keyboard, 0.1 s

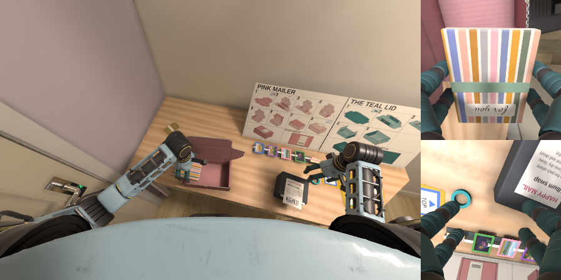R 456 643 194, 0 100 0, -100 0 0, 68, tips 18 -42 131, 19 43 131, -19 42 131, -19 -41 131. L -102 654 232, -1 100 -1, -22 -1 -98, 83, tips 19 49 131, 19 -50 131, -19 -50 131, -19 49 131. Base. Head 0 60. Camera 775, 0 87 50, 100 0 0

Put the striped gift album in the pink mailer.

L> d24 r1 s3 x15
